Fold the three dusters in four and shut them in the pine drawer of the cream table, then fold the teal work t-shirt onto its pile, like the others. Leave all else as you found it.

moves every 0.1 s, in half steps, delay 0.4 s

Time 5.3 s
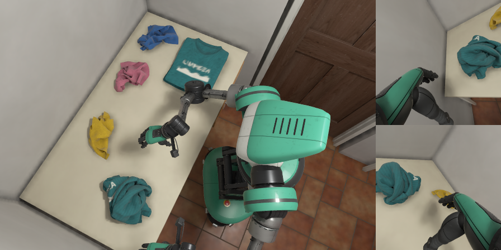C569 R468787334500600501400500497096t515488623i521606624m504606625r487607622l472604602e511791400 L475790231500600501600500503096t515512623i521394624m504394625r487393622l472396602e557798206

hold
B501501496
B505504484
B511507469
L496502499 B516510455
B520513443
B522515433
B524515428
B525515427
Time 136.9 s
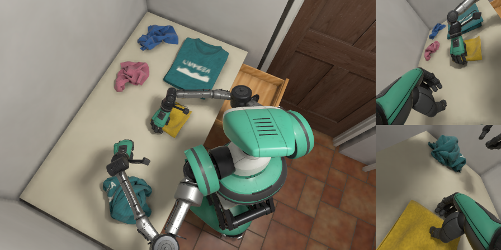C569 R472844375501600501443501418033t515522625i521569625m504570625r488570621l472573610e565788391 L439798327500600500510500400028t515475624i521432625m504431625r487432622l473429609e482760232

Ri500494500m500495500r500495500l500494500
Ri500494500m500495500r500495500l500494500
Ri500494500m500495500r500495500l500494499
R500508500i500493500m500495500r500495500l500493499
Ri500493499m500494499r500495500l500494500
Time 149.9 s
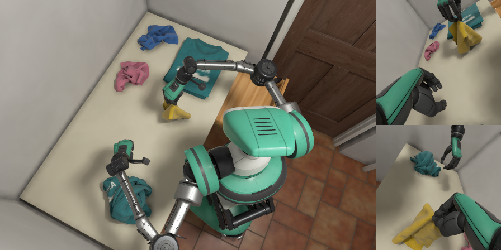C569 R488796389500600500425500433000t514544621i522547625m503547625r487547622l472549609e586761408 L439798327500600500510500400028t515475624i521432625m504431625r487432622l473429609e482759232

R493470502495504506500
R488454506493508510500
R484444508492510511500
R483438510490510513500
R481436508489512514500e500484500
R480438507489512514500e498482499
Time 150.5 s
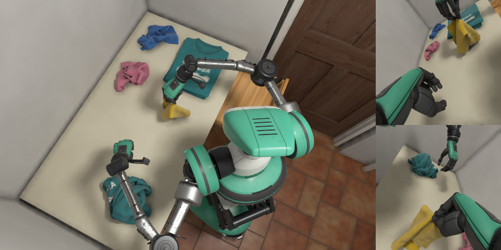C569 R486792389497600498424496435000t514544621i522547625m503547625r487547622l472549609e586760408 L439798327500600500510500400028t515475624i521432625m504431625r487432622l473429609e482759232

R480440507490512513500e500484497
R480440507490510513500e498486496
R480440507491510516500
R477440508490512517500
R477440508491514518500
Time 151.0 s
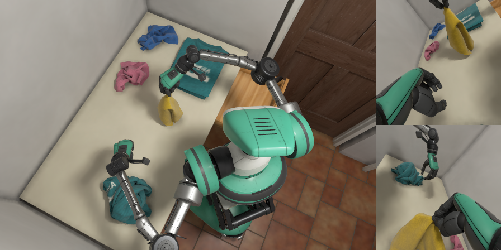C569 R482777391486598490420483443000t514544621i522547625m503547625r487547622l472549609e586757408 L439798327500600500510500400028t515475624i521432625m504431625r487432622l473429609e482760232

R477442508491514518500
R477442508491512518500
R474442508492512517500
R472444507492514517500e492484494
R472444504491514518500e496484495
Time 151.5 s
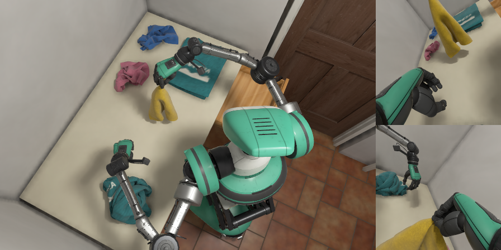C569 R474759393469594484418465455000t514544621i522547625m503547625r487547622l472549609e585754407 L439798327500600500510500400028t515475624i521432625m504431625r487432622l473429609e482760232

R474446505491512518500e492488494
R478456506494510515500e489492494
R484468505496508512500e492494497
R490484503
hold
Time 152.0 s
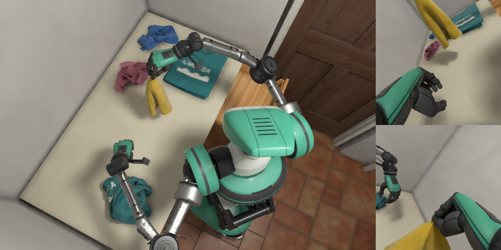C569 R467744394453586481420449468000t514544621i522547625m503547625r487547622l472549609e584751406 L439798327500600500510500400028t515475624i521432625m504431625r487432622l473429609e482760232

hold
hold
hold
hold
hold
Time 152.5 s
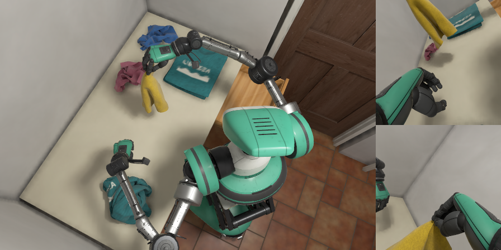C569 R463738395446582481423443473000t514544621i522547625m503547625r487547622l472549609e582750405 L439798327500600500510500400028t515475624i521432625m504431625r487432622l473429609e482760232

hold
R502498501 B500500501
R505498504500502500500 B500500502
R506500505 B500500504
R508500506500502500500 B500500505
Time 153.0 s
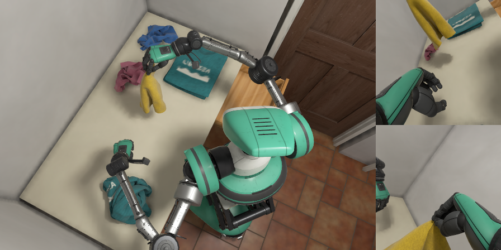C569 R463739395446582481422443473000t514545621i522547625m503547625r487547622l472549609e582750405 L439798327500600500510500400028t515475624i521432625m504431625r487432622l473429609e482760232

R508500509500502500500 B500500506
R510498510500504500500 B500499508
R512498511 B500499509
R513498512500504500500 B501500510
R515500516500504500500 B501500511
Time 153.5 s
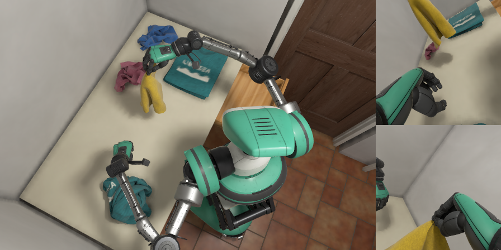C569 R463739395446582481422443473000t514545621i522547625m503547625r487547622l472549609e582750406 L439798325500600500511500401028t515475624i521432625m504431625r487432622l473429609e483760231

R514500518500506500500 B500499513
R516500519500506500500 B500499514
R520498520500506500500 B500500515
R522498521500506500500 B500500516
R520500523500506500500 B500499517
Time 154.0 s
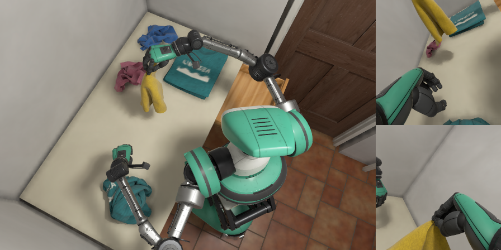C569 R463739395446582481422443473000t514545621i522547624m503547625r487547622l472549609e583750408 L438798321500600500515500401028t515475624i521432625m504431625r487432622l473429609e486760229

R520500523500506500500e526494509 B501499518
R524500528500508500500 B501499518
R527498528500508500500 B501500519
R527500528500508500500 B500500521
R525498526500508500500 B500499522
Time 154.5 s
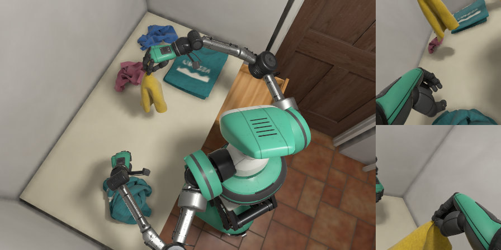C569 R464738395446582481423443473000t514545621i522547624m503547625r487547622l472549609e583750412 L438798314500600500520500402028t515475624i521432625m504431625r487432622l473429609e491760224

R527498528501508498500 B500499522
R532498531501510498500 B501499522
R530500533500510500500 B501499523
R529500532500510500500 B501499524
R530500533500510500500e537496510 B500499524
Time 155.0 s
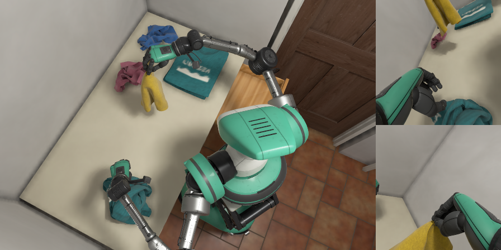C569 R464738395446582481423443473000t514545621i522547624m503547626r487547622l472549609e583750416 L438798304500600500528500404028t515475624i521432625m504431625r487432622l473429609e497760219

R530498530500510500500e540496510 B500499524
R533498532500510500500e540498510 B500499525
R532500534498510499500e540502510 B501499526
R531500536498510499500e538498509 B501499526
R531500536501510498500 B501499525
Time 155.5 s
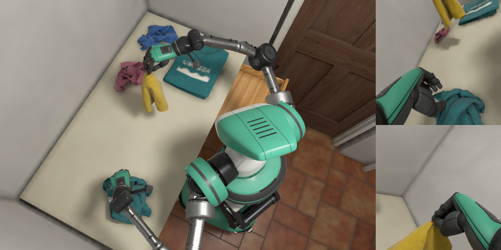C569 R464738396446582482422443474000t514545621i522547624m503547625r487547622l472549609e583750421 L439798293500600500536500407028t515475624i521432625m504431625r487432622l473429609e505760214

R532498534501510498500 B500499525
R533498532500508500500 B500499525
R533498532500510500500 B501499526
R532500534500510500500 B501499525
R529500534500510500500 B500500525
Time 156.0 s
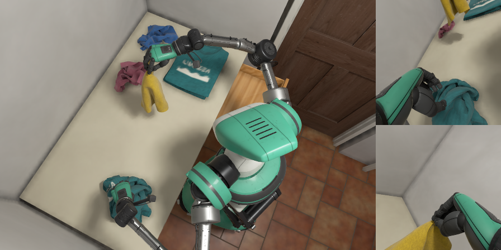C569 R464738396446582482422443474000t514545621i522547624m503547626r487547622l472549609e583749426 L441798282500600500545500410028t515475624i521432625m504431625r487432622l473429609e515760209

R530500533500510500500 B500500525
R531498528501510498500 B501499525
R530498530501510498500e541498506 B501499524
R529498534500508500500e539494504 B501499523
R529500532500508500500e536500505 B500499522
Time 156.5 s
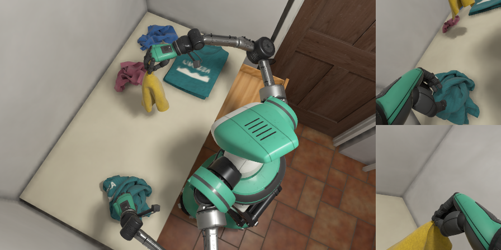C569 R464739396446582482422443474000t514545621i522547624m503547626r487547622l472549609e582751430 L445798271500600500553500415028t515475624i521432625m504431625r487432622l473429609e524760205

R528500529500508500500 B500499522
R528498526500508500500 B500499522
R525498526500508500500 B501499521
R524500528500508500500 B501499520
R522500527500508500500 B501500519
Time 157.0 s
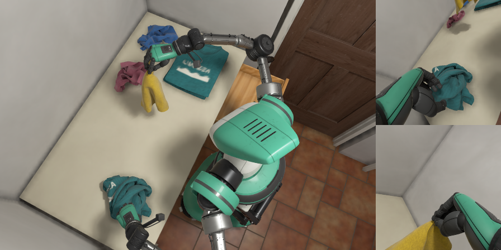C569 R464738396446582482422443474000t514545621i522547624m503547626r487547622l472549609e581751434 L448798262500600500559500420028t515475624i521432625m504431625r487432622l473429609e534760202

R522500524501508498500 B500500518
R522498521501508498500 B500499517
R521498518500506500500 B500499516
R520498520500506500500 B500500515
R516500522500506500500 B500500514
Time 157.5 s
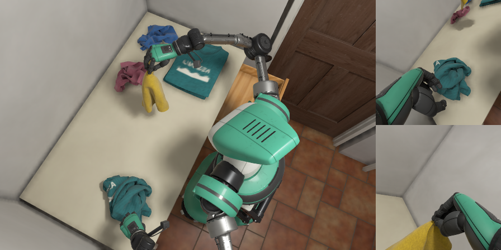C569 R464739396445582482422442474000t514545621i522547624m503547626r487547622l472549609e580752436 L452798253500600500565500424028t515475624i521432625m504431625r487432622l473429609e542760200

R515500516500504500500 B501499513
R515500514500504500500 B501499512
R514500515500504500500 B500500510
R512498514500504500500 B500500509
R511498508 B500500508
